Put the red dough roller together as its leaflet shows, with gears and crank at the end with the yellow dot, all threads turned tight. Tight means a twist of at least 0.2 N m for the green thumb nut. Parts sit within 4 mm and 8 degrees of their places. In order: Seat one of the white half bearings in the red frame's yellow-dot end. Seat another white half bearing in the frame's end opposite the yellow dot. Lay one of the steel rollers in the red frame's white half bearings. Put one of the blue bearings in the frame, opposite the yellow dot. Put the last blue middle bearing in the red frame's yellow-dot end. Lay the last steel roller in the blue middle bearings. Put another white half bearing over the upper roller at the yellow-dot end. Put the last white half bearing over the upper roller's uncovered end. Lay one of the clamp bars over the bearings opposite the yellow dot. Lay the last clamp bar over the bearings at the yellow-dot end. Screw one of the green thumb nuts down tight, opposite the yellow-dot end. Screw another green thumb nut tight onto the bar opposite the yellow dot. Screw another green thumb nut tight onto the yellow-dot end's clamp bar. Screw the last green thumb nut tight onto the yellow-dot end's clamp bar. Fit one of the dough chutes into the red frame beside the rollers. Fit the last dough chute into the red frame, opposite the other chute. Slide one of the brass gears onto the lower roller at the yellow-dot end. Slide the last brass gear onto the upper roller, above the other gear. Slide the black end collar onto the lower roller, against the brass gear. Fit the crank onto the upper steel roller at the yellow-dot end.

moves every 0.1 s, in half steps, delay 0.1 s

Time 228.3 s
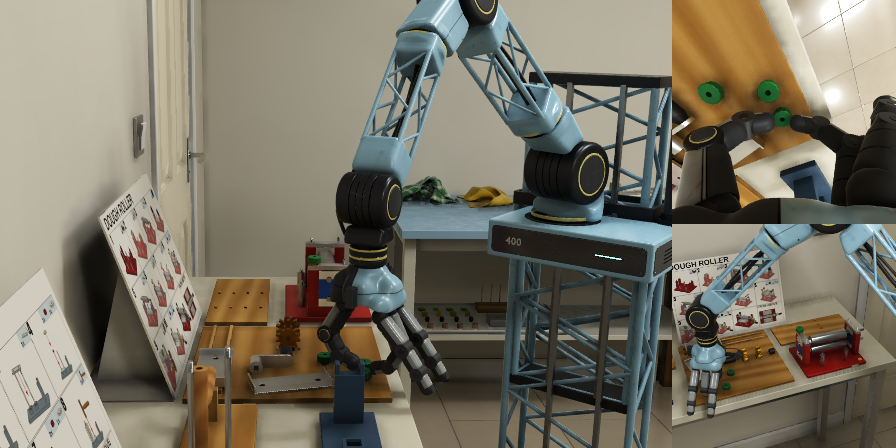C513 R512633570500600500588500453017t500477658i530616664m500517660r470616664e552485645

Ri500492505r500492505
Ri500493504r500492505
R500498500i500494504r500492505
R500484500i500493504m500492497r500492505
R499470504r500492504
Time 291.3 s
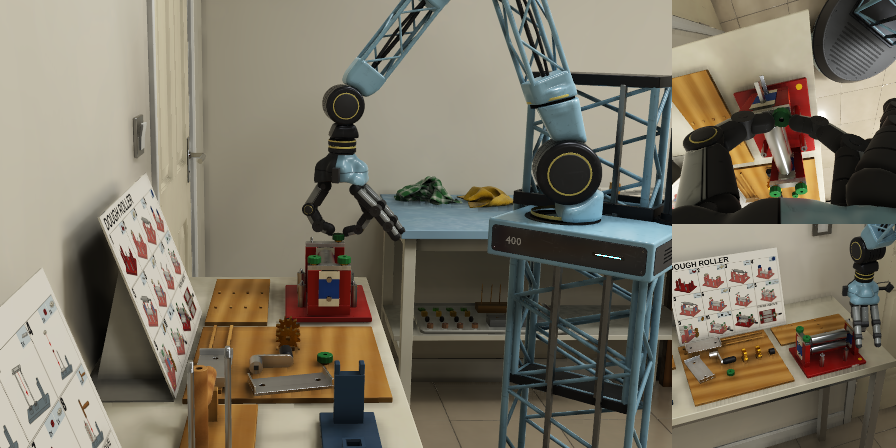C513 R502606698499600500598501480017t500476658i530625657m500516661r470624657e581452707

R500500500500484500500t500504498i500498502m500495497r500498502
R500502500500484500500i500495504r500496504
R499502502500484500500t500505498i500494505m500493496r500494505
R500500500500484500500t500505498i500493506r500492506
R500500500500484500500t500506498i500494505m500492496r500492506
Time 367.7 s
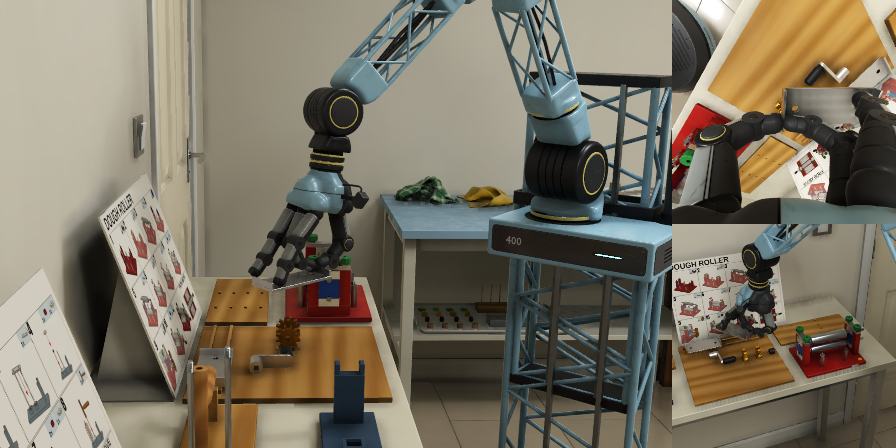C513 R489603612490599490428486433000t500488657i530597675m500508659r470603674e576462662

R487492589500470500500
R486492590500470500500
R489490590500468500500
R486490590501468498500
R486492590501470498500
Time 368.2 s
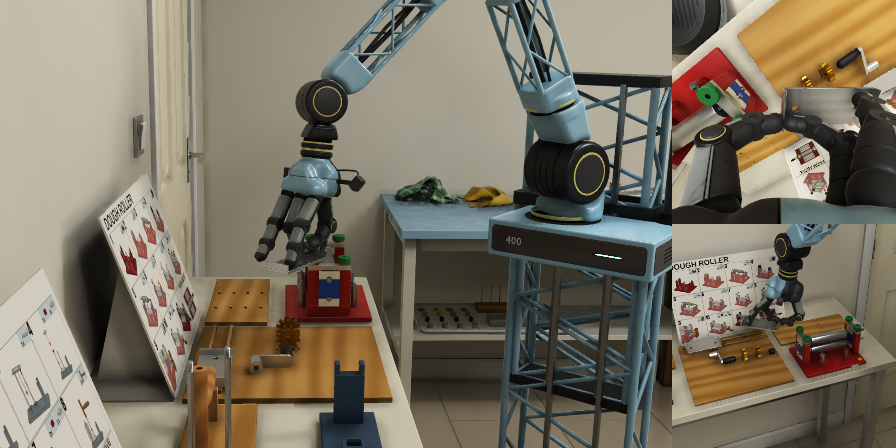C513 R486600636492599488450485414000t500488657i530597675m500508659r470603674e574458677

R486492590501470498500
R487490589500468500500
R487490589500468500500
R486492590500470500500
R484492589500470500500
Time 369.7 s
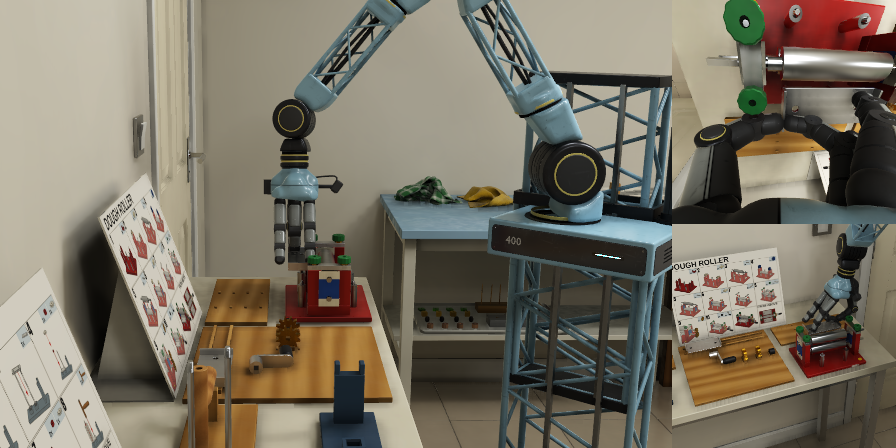C513 R478615688501599486505486401000t500488657i530597675m500508659r470603674e558463700

R500508500
hold
hold
hold
hold
hold
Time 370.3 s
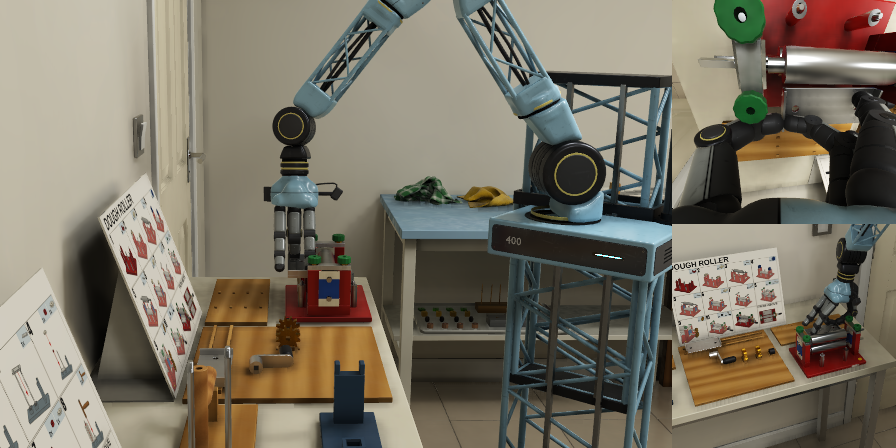C513 R478618688501599486505486401000t500488657i530597675m500508659r470603674e556464700

hold
R502502501497498500500
R503502502496498499500
R503502502494500498500
R503504500494500498500
R501508498
R500510500
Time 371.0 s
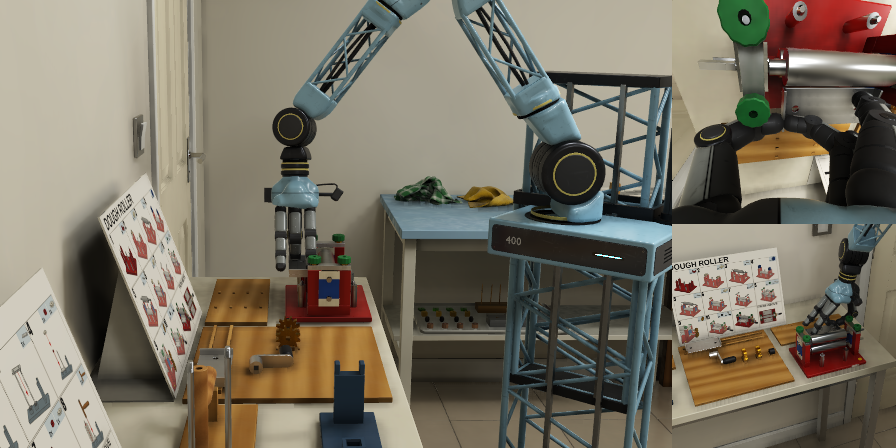C513 R478619688502598483506482402000t500488657i530597675m500508659r470603674e555465703

R500508500
R502508501
R502508501
R500510500
R500500500
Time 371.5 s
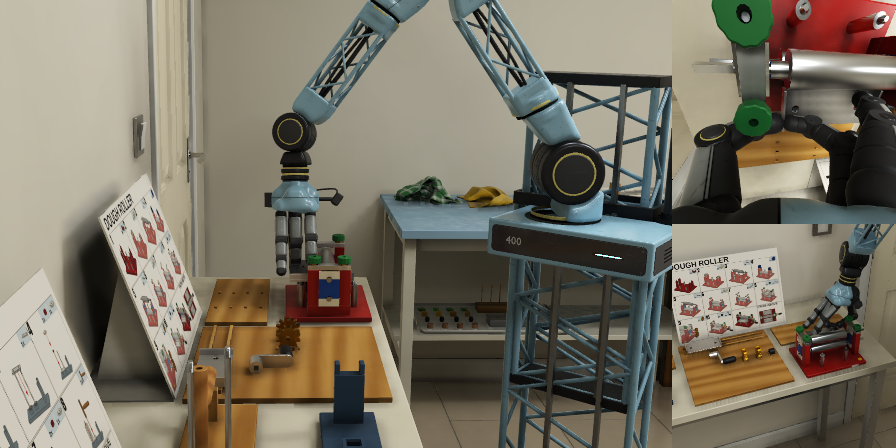C513 R478621688502598482506482402000t500488657i530597675m500509659r470603674e554466703

hold
hold
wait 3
R501496498
R501492498
R500490500
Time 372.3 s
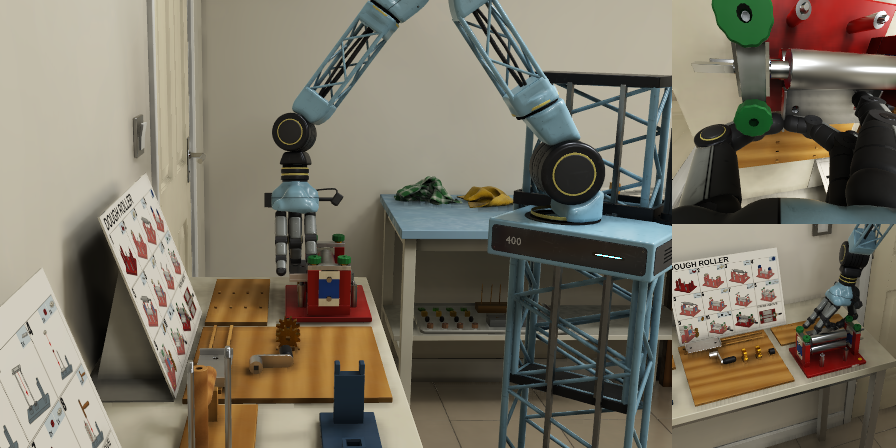C513 R478621688502598482506482402000t500488657i530597676m500508659r470603674e554466703

hold
hold
R500498500
hold
hold
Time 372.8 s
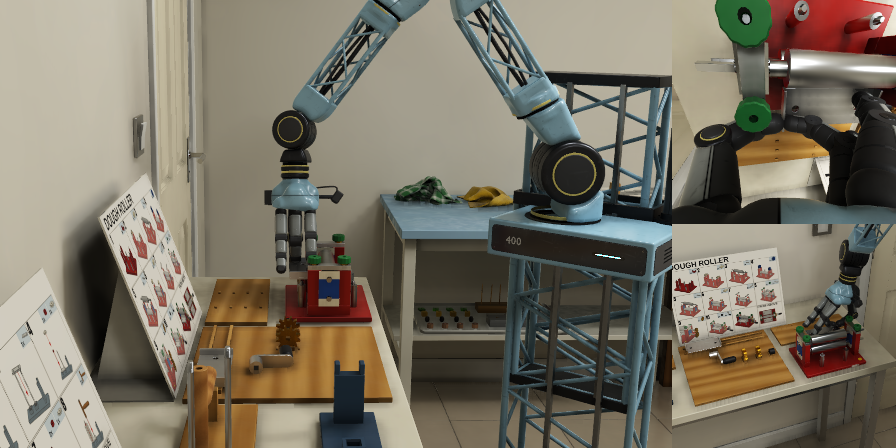C513 R478620688502598482506482402000t500488657i530597676m500508659r470603674e554465703

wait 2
R500502500
R500504500502500501500
R498506499
R500506500
R500508500
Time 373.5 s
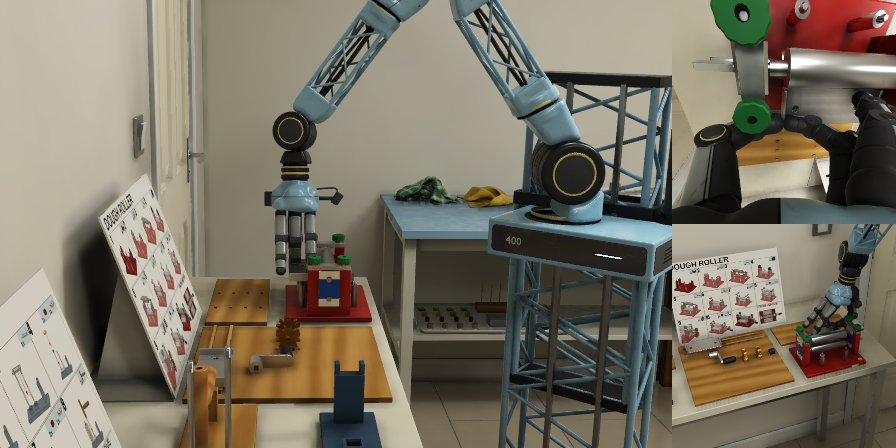C513 R478621688502599483506483402000t500488657i530597676m500508659r470603674e554466703

R500508500
R501508498
R503508500t500509495m500485491r500504498
Rt500503498i500499500m500495497r500502499
Rt500499500i500501500m500499500r500499500
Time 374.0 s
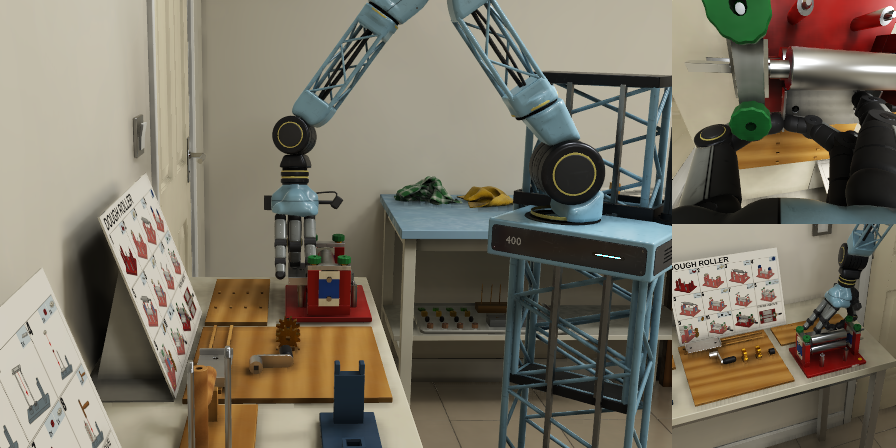C513 R478623688501599483506483402000t500488658i530596676m500508660r470604673e553467703

Ri500501500m500501500r500498501
Rt500499500
Rt500499500i500499500m500501500r500497502
Rt500497500i500503498m500503500r500501500
R500500500t500493500i500511494m500507499r500509494
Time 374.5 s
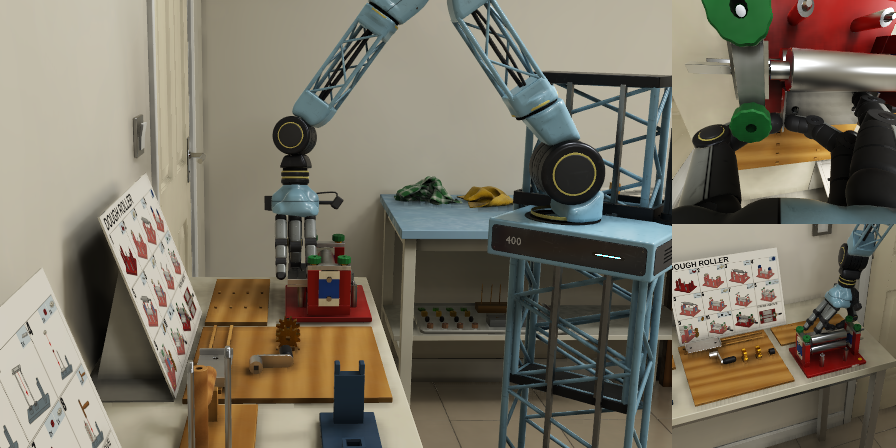C513 R478623688502599483506483402002t500486658i530597676m500511660r470602674e553467703

Ri500518489r500515490
Rt500497500i500518488m500504500r500511492
Ri500515489r500515488
Rt500501500i500510492
Ri500507495r500511491
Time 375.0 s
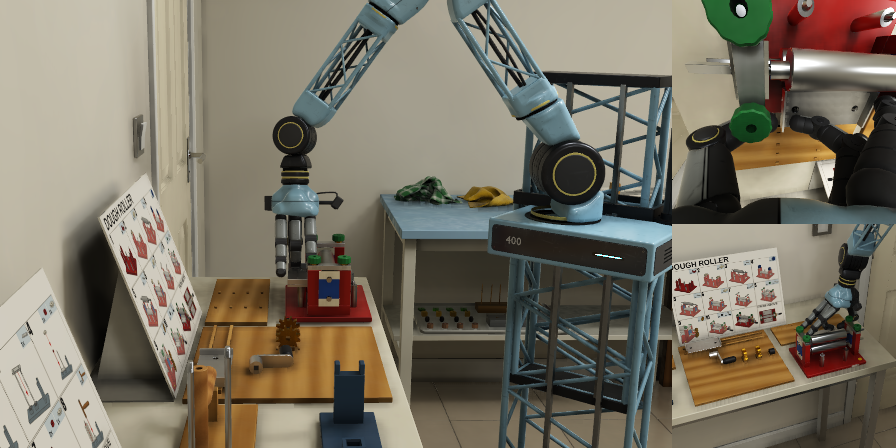C513 R478623688502598483506483402013t500480658i530619661m500517660r470614666e553467703

Ri500504497
Rr500507494
R500498500
R500486500i500502498r500505496
R500468500i500502498
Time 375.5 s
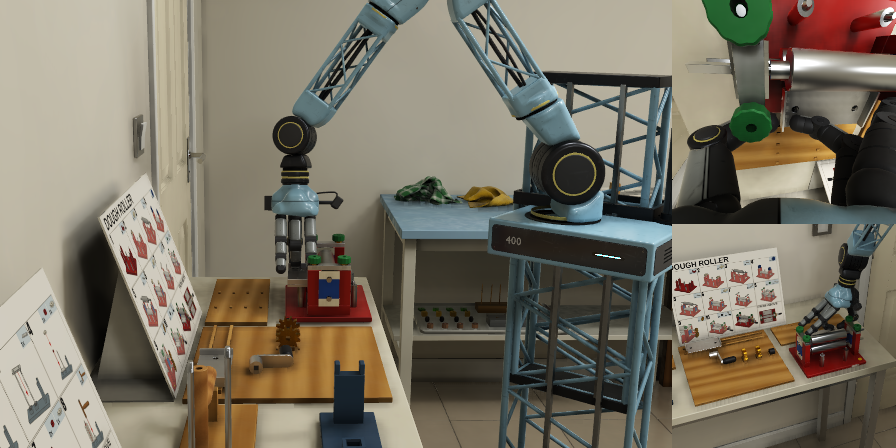C513 R478623688502598483506483402013t500481658i530622659m500517660r470621660e553467703

R500446500i500503497m500499500
R501430498
R500418493i500504496
R496416485500502500500
R491434467
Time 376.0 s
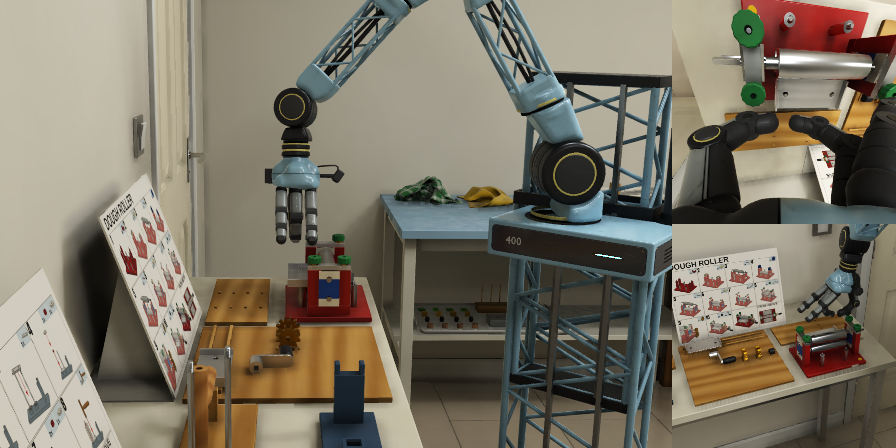C513 R478606687501598483506483402012t500481658i530622659m500516660r470625657e562461702

R488458448500500503500
R481486423
R476504408500500503500
R475522400501500506500
R474528397500500507500
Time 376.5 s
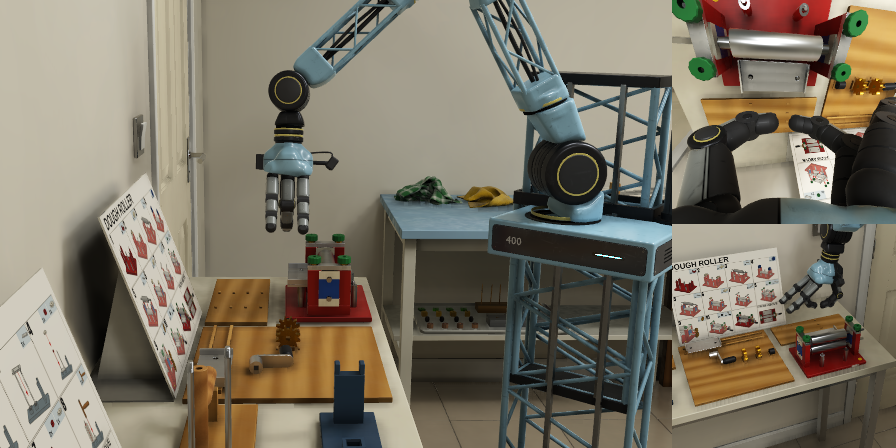C513 R474599670499599483506483402012t500481658i530622659m500516660r470625657e565459697

R477528396500500507500
R474530397500500507500
R474530397500500507500
R477530396500500507500
R477530396501502508500
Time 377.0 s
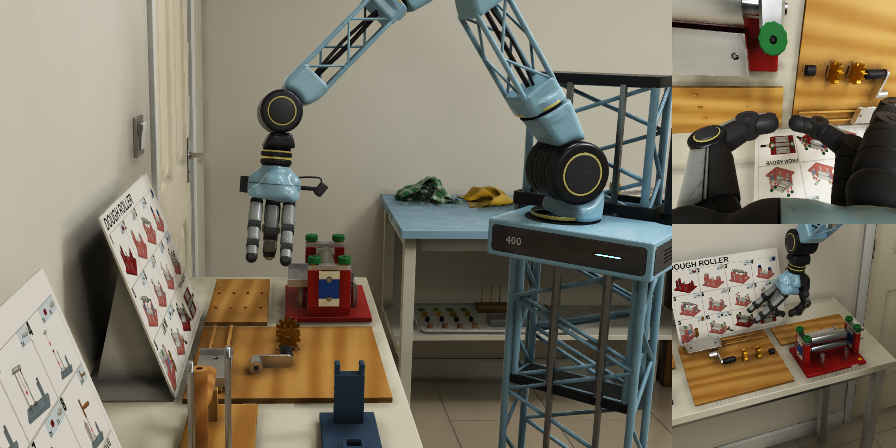C513 R467607643493599484506485401012t500481658i530622659m500516660r470625657e557465684

R474530397501502508500
R474530397500500507500
R476530398500500507500
R474530397500500507500e483538430
R474530397500500507500
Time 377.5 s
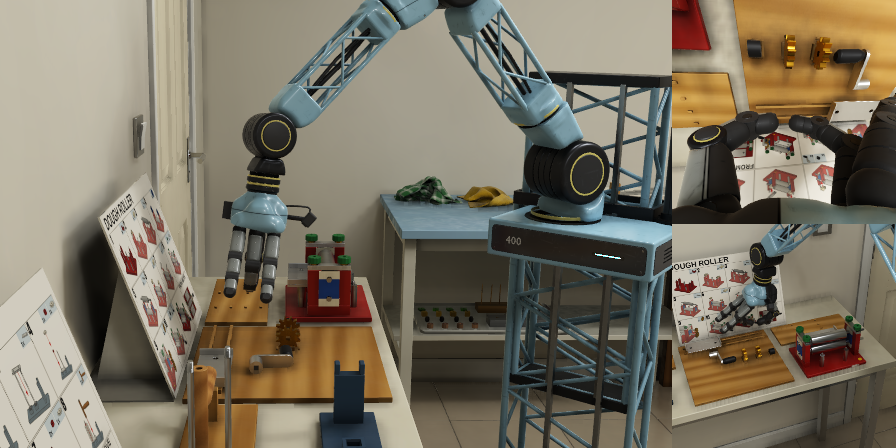C513 R460615616488598486506486401012t500481658i530622659m500516660r470625657e550474668

R475530400500500507500
R476528405500500507500
R480524417
R484524435
R489524460
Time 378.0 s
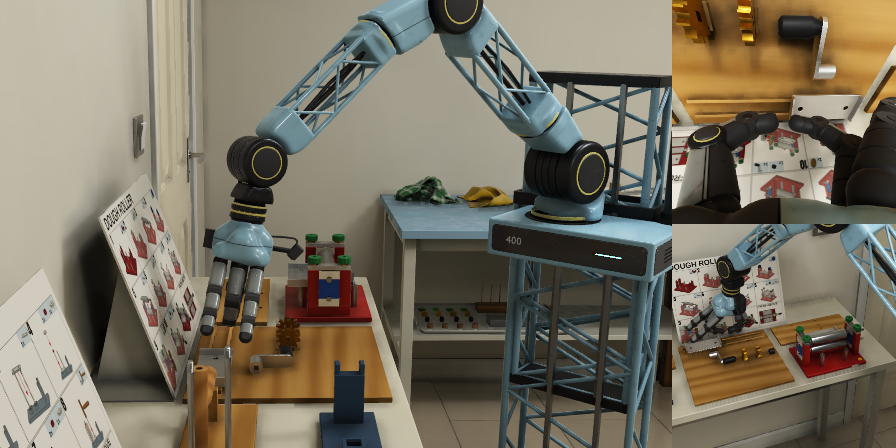C513 R454622591484598486507487401012t500481658i530622659m500516660r470625657e546486651

R493522478
R497516491
R501510498
R502506501
hold
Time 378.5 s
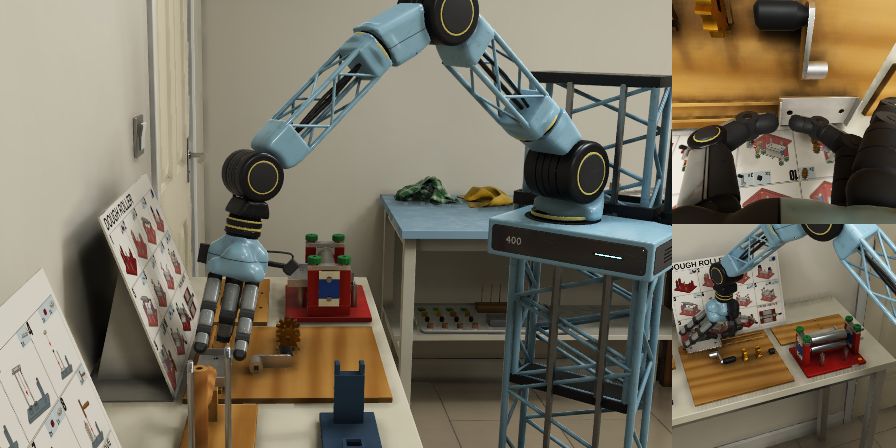C513 R453627587484598486507487401012t500481658i530622659m500516660r470625657e544491647

hold
R500500500
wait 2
R497508500
R496516499
R496524499
R498524499
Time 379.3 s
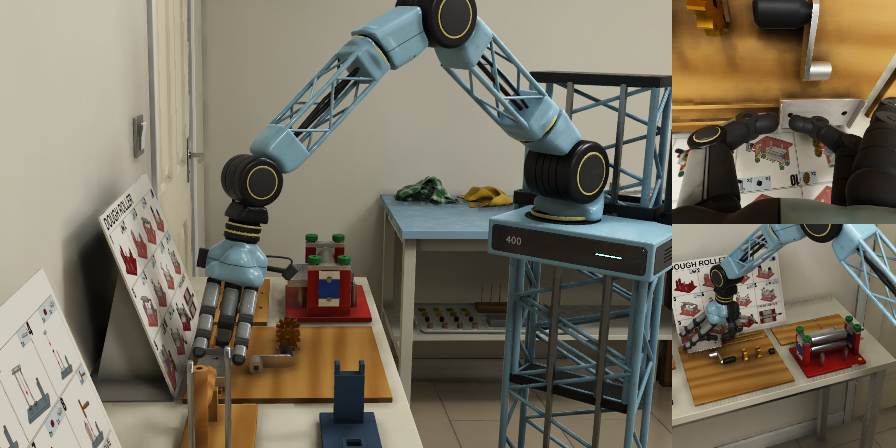C513 R452629587484598486507487401012t500481658i530622659m500516660r470625657e543492646

R502520501499500502500
R502514501
R499506502
hold
R500500500
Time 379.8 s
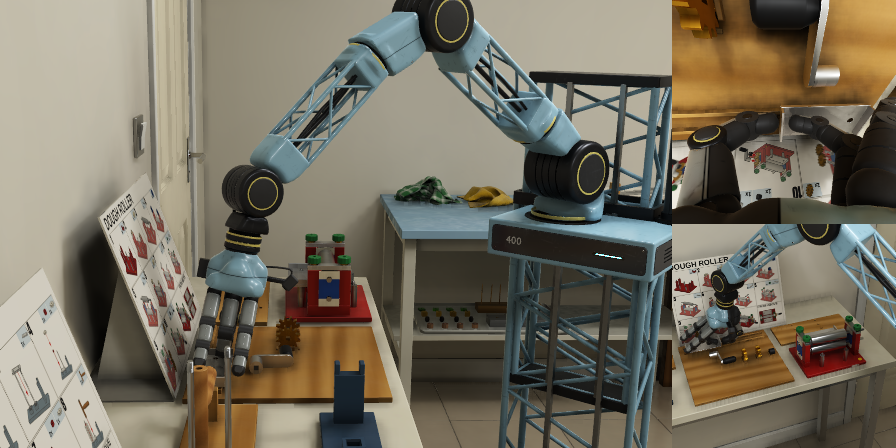C513 R452633587483597485507486401012t500481658i530622659m500516660r470625657e541494646

Rt500502500i500503497m500499500
Rt500505500m500495500
hold
Rt500504500i500503497m500495500
Rt500504500m500495500
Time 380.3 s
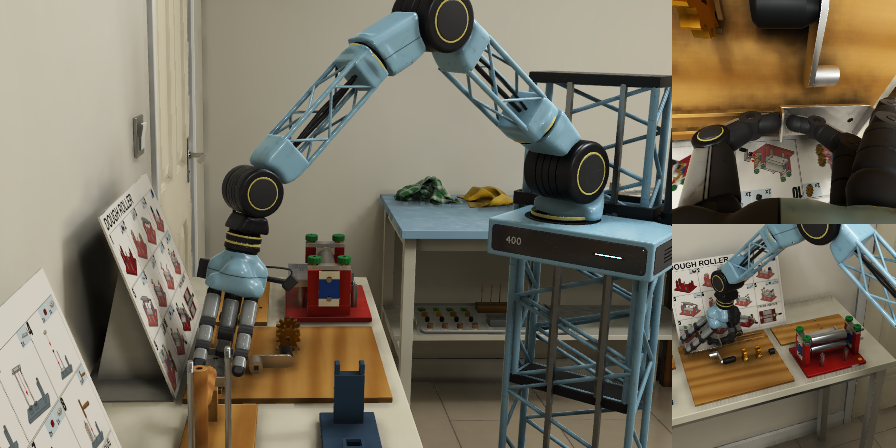C513 R452633587483597485507486401004t500485658i530621660m500512660r470625657e541494646

Rt500504500m500495500
Rt500501499m500497499r500499500
Rt500505496i500501499m500491494r500496504
Rt500509493i500497502m500484489r500493506
Rt500511493i500494505m500482488r500492506
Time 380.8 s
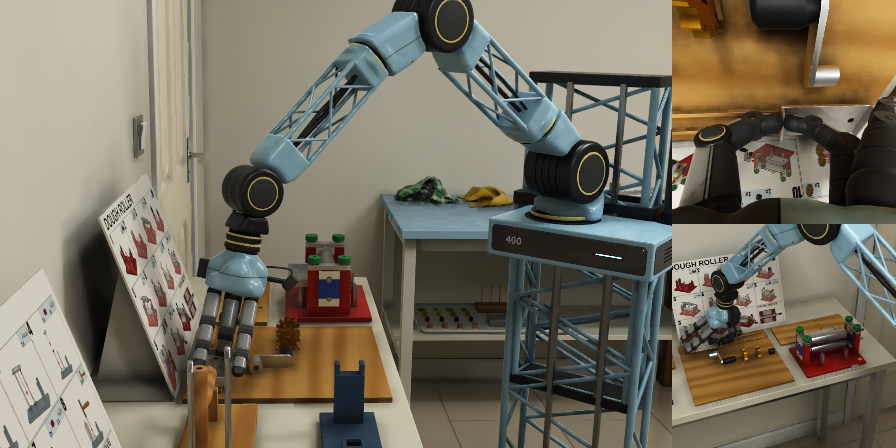C513 R452633587483597485507486401000t500487657i530619662m500509659r470623659e541494646

Rt500512493i500493505m500481488r500492506
R500496500i500495503m500482489r500492506
R500484500i500496503r500492505
R500466500i500494504r500492505
R500444500i500494504r500492505
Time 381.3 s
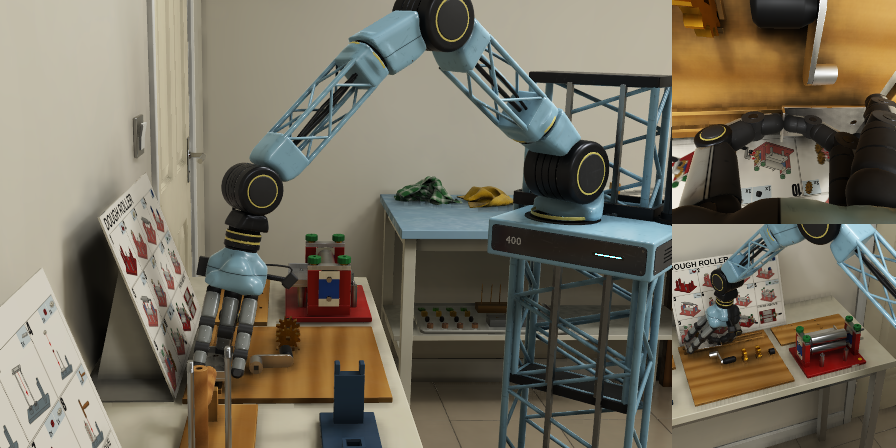C513 R452631587483597486507487401000t500488657i530610669m500508659r470609669e542494646

R502426501i500498501r500492505
R504412505i500499501r500492505
R510410514
R517422531
R527438548i500502499r500498501e539450535
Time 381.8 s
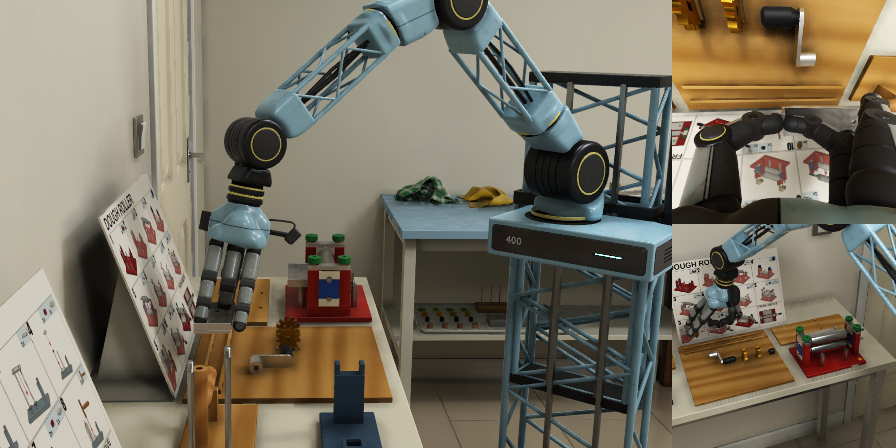C513 R454611589483597485507486401000t500488657i530606672m500508659r470599675e548484651

R538458568
R546472581
R552482593
R555488597
R556492598
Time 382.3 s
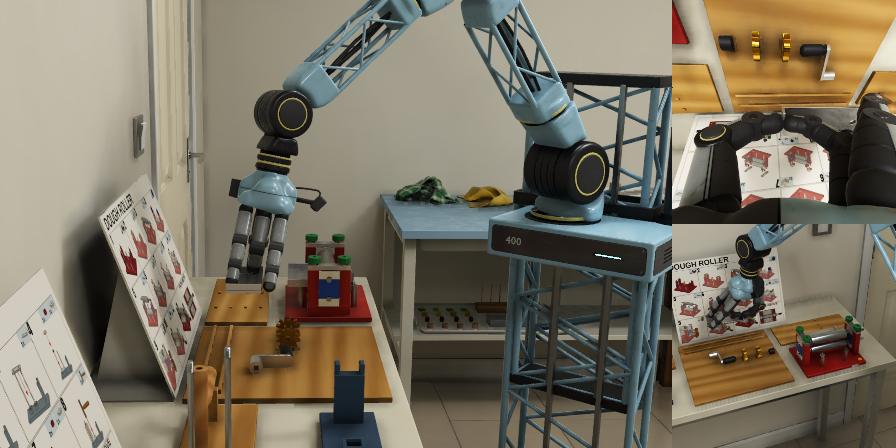C513 R465603609482597485507486401000t500488657i530607671m500508659r470598675e559470663

R556490598
R556490598
R556490598
R555492597
R555492597
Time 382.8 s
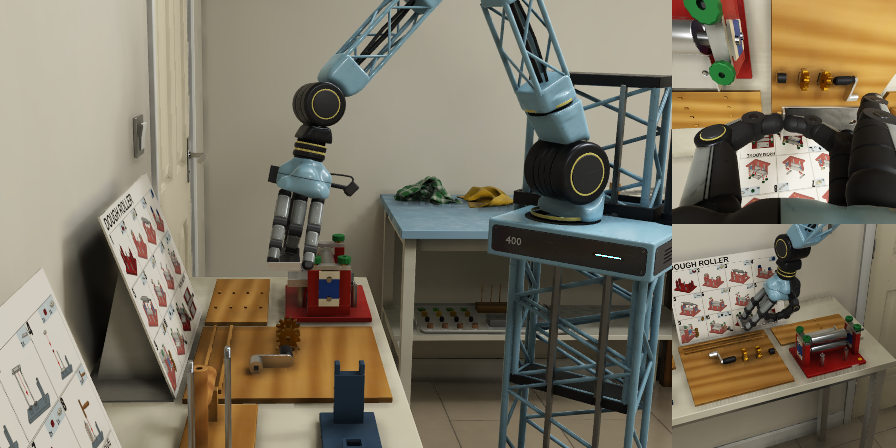C513 R480600634482597485507486401000t500488657i530607671m500508659r470598675e571459679

R555490597
R555490599501498498500
R553490598
R555492597
R555492597
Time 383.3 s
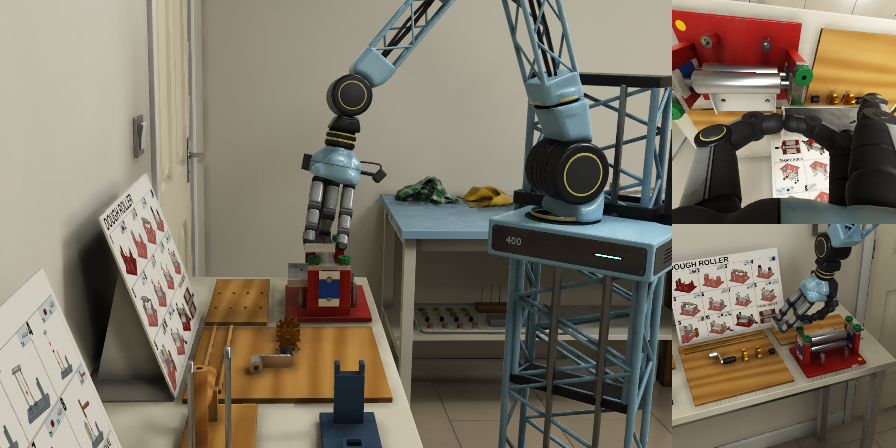C513 R494598660482597485508486401000t500488657i530607671m500508659r470598675e585451692

R555492597
R551500591
R547512584
R538532568
R528548551
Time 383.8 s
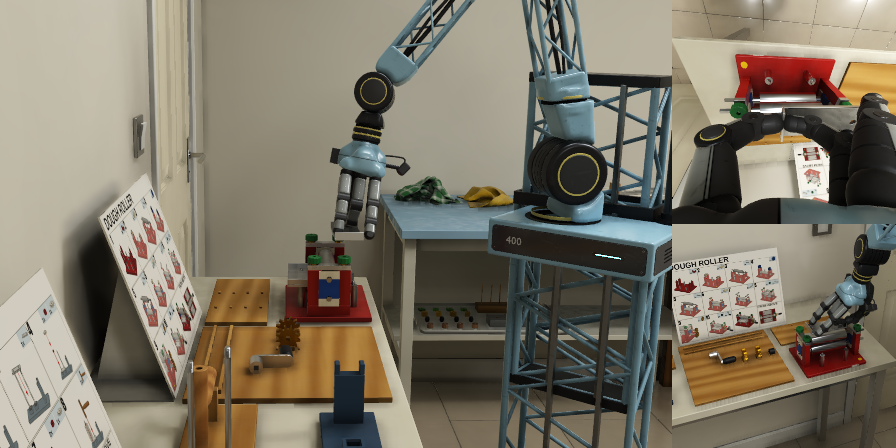C513 R506598682483597485508486401000t500488657i530607671m500508659r470598675e598447700

R517566531
R509572516
R504562505
R502546501
R502526501
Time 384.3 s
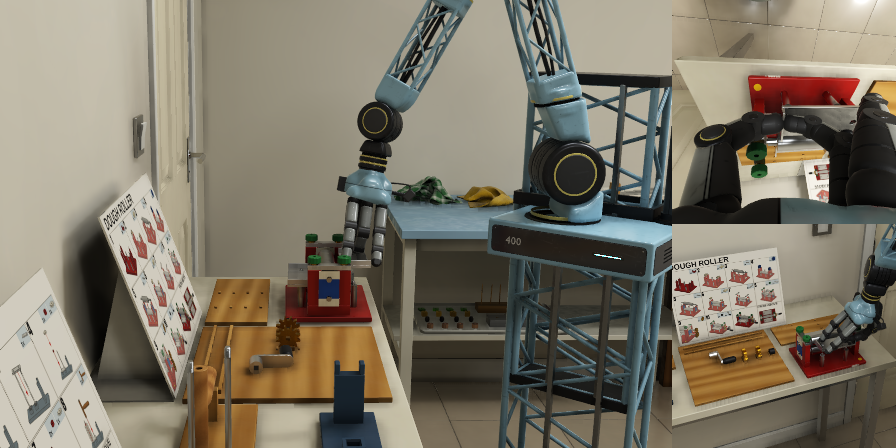C513 R511615689483598485508486401000t500488657i530607671m500508659r470598675e587450702

R500512500
R500504500
R500502500
hold
hold
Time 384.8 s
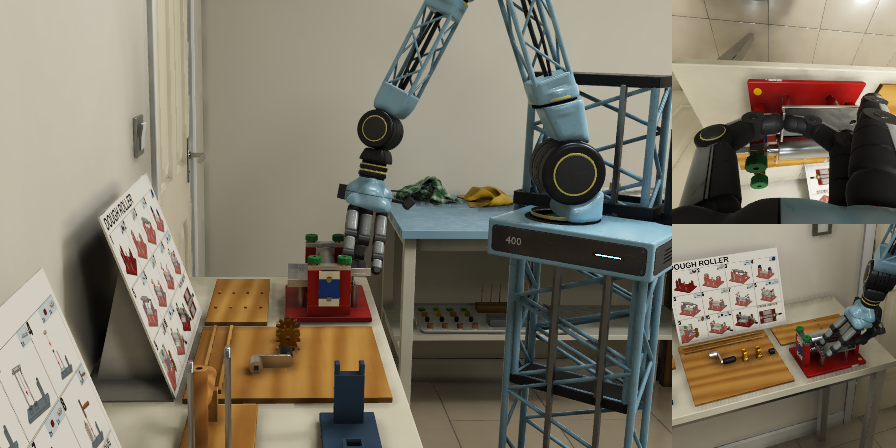C513 R511618690483597485508487401000t500488657i530607671m500508659r470598675e583452702

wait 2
R499500502500500503500
R498502503502502504500
R498502503504502505500
R499504502
R500508500
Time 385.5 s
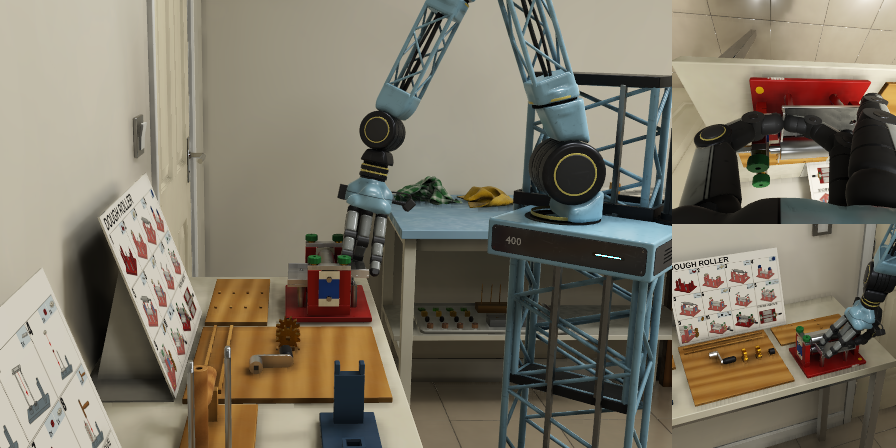C513 R510619690481597487507488401000t500488657i530607671m500508659r470598675e583452702

R500510500
R500510500
R500508500
R500508500
R500510500
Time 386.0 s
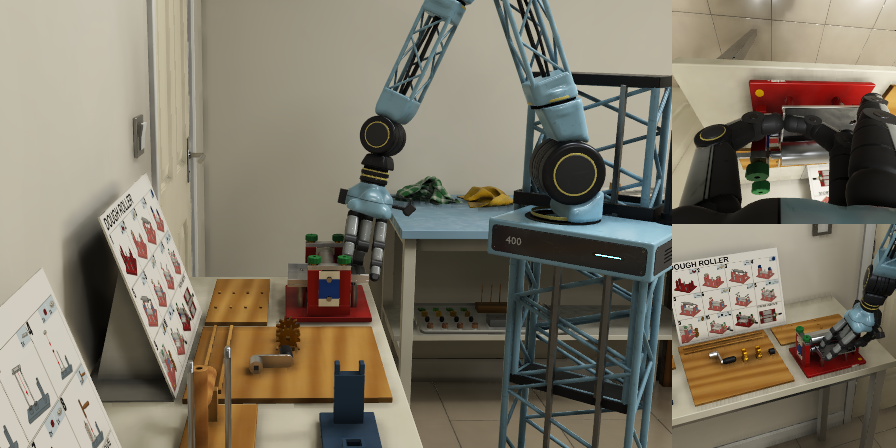C513 R510621690480597488507489401000t500488657i530607671m500508659r470598675e580453702

R500510500
R500508500t500506497i500501500m500490495
Rt500499500m500499500
Rm500500501
Rt500499500i500500501m500501500
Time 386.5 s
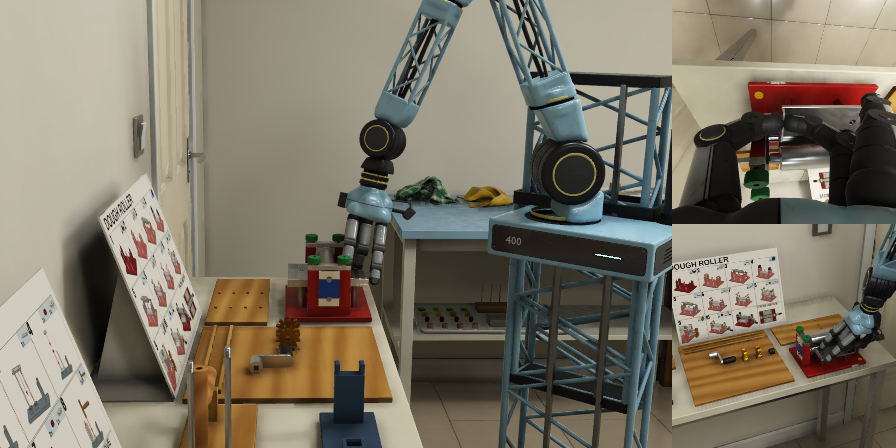C513 R510623690480597488507489401000t500487658i530606671m500509660r470598675e578453703

Rt500499500i500500501
Rt500499500i500499501m500501500
Rt500495500i500501499m500505500r500502499
Rt500493500i500510493m500508500r500514492
Rt500495500i500511492m500509501r500516490
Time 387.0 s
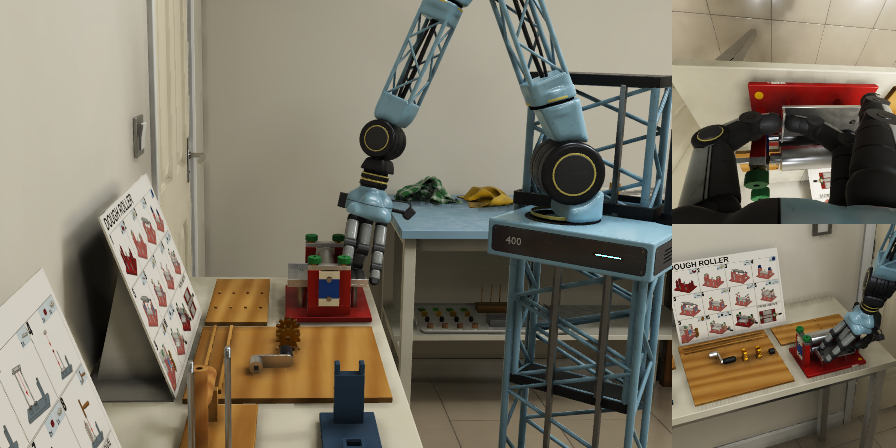C513 R510623690480597487507489401005t500484658i530607671m500512659r470599675e578453703

Rt500498500i500511492m500507501r500515490
Ri500509493m500505501r500512491
Rt500501500i500508493r500511491
Rm500501501
Ri500504496m500500501r500505496
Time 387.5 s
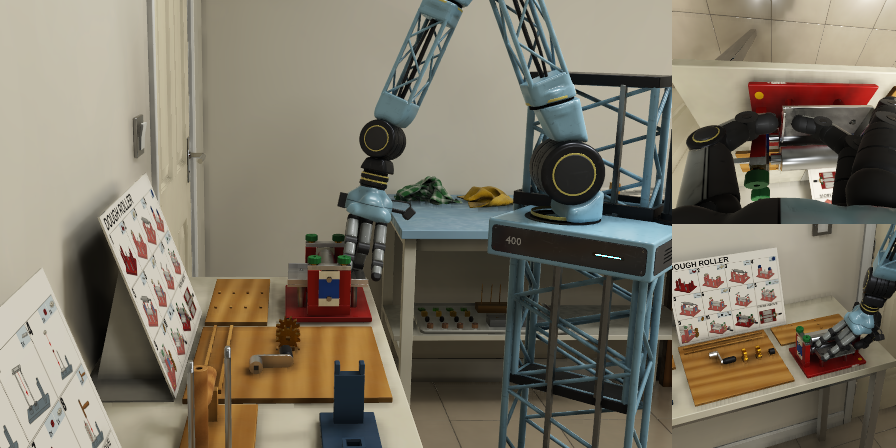C513 R510623690480597487507489401016t500481657i530621660m500520660r470621660e578453703

Ri500504496m500499501
R500496500i500505496
R500486500i500503497m500498501
R500472500i500503497
R500458500m500498499
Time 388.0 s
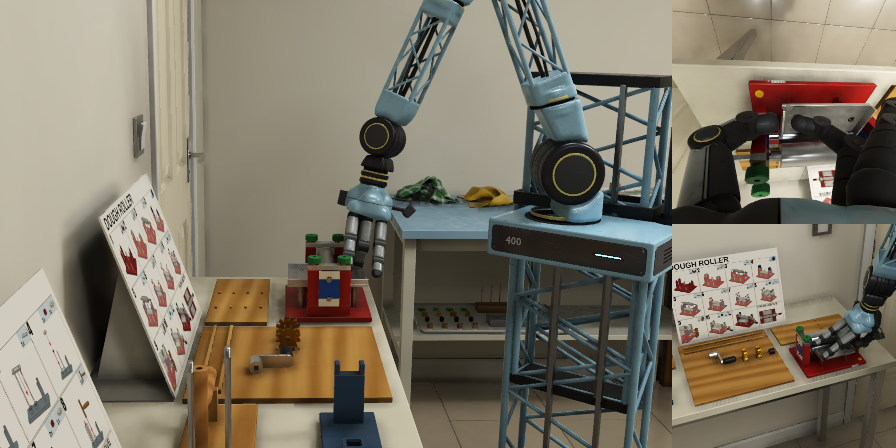C513 R510621690480597487507489401014t500481658i530623658m500519661r470625657e579453703

R500450500
R500448500
R500454500
R500464500
R500478500
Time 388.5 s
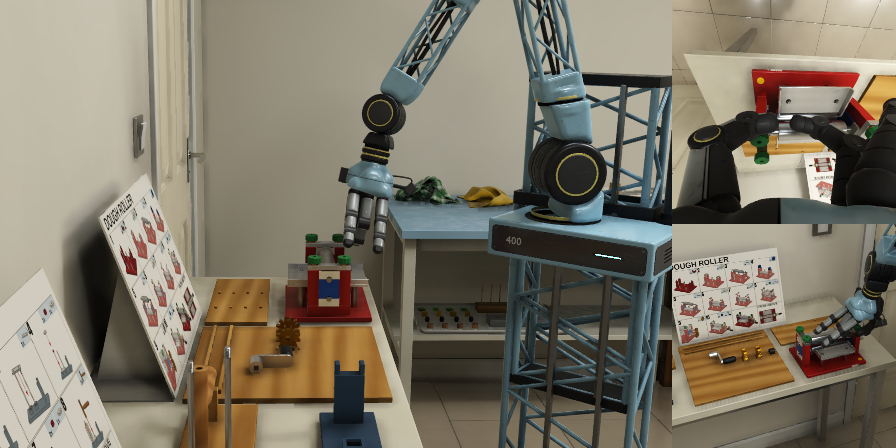C513 R510609690480597487508489401013t500481658i530624657m500517660r470625657e592449701

hold
R498498499
hold
R500500500
Rt500498502m500501502
Rt500486512m500513511
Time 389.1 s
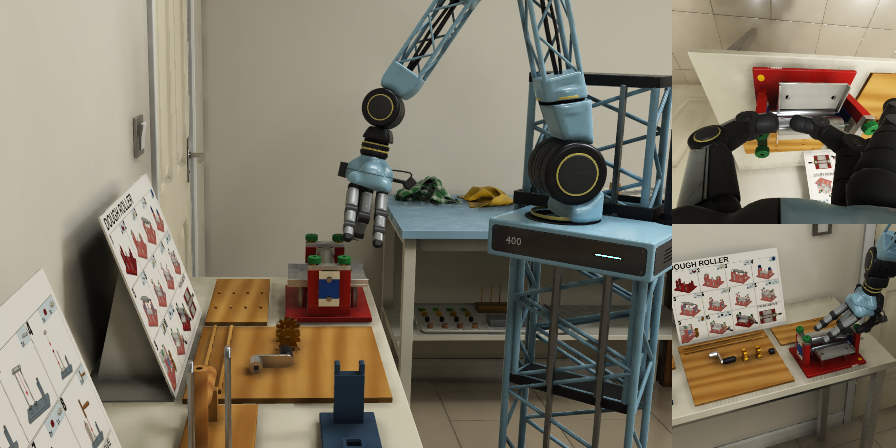C513 R510607690480597487507489401013t500481658i530624657m500517660r470625657e595448701

Rt500464521m500539521
Rt500439518m500561517
Rt500444508m500556506
Rt500459498m500534497
Rt500479495m500515496
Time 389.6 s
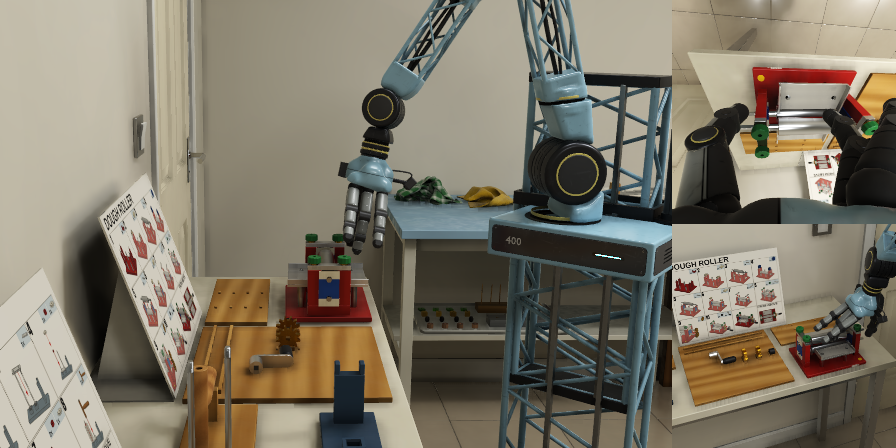C513 R510607690480597487507489401106t500438681i530624657m500567682r470625657e595448701

hold
Rt500496498
R500494500t500501499m500497500
R500480500t500505499m500493500
R499464494500502500500t500508500m500491500
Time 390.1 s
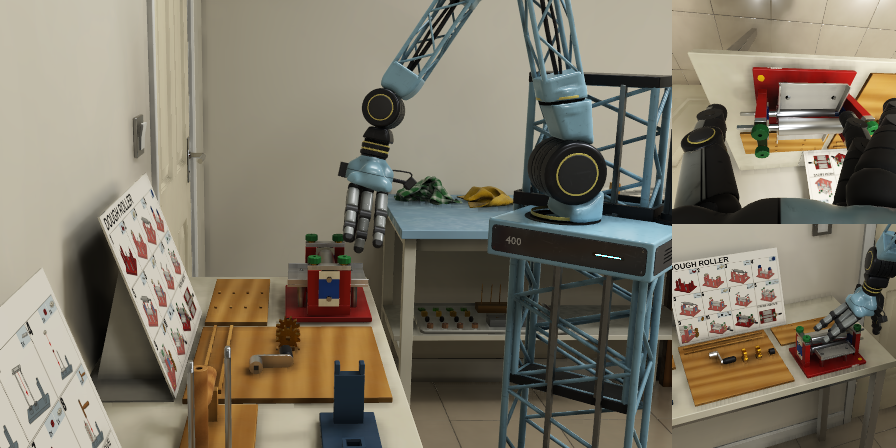C513 R510606690480597487507489401152t500409676i530624657m500589678r470625657e595448701

R495454482501504498500t500510500m500490500
R487454466502510497500t500510500m500490500
R479462446501518496500t500509500m500490500
R475476434500524493500t500507499m500490499
R475490431501528491500t500506499m500489499
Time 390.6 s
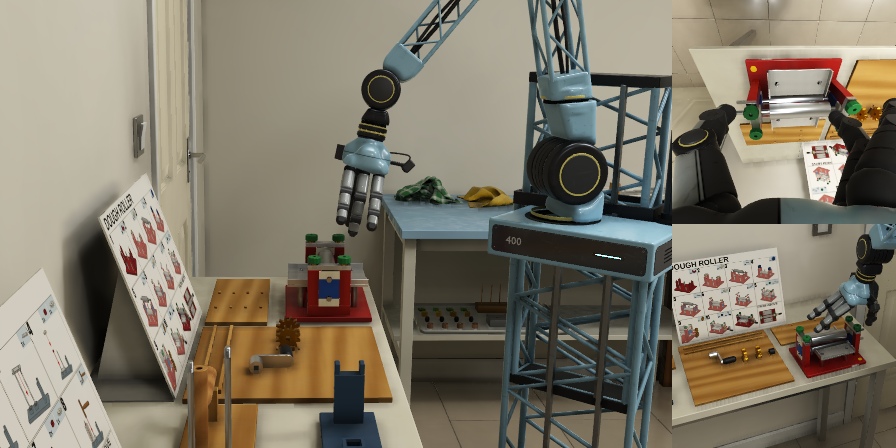C513 R508596683481598490500489401127t500423676i530624657m500573678r470625657e602447700

R474498436501532491500t500506500m500489500
R476500440501534491500t500507500m500489500
R478500441500534490500t500508500m500489500
R478502441499532492500t500509500m500489500
R478502441499532492500t500509500m500489500
